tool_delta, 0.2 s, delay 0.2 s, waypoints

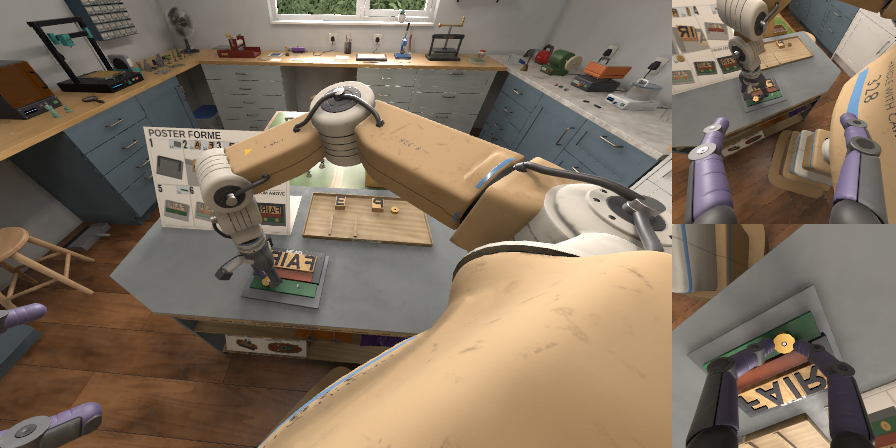R -172 507 285, 0 100 0, -77 0 63, 21, tips 0 -19 146, 0 18 147. L -226 197 41, 49 63 61, 84 -16 -51, 126, tips 0 75 146, 0 -74 147. Base. Head -42 47. Camera 543, 0 73 68, 100 0 0

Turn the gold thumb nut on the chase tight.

R502500500500500494500t500498500i500501500 L500500500 B500500500
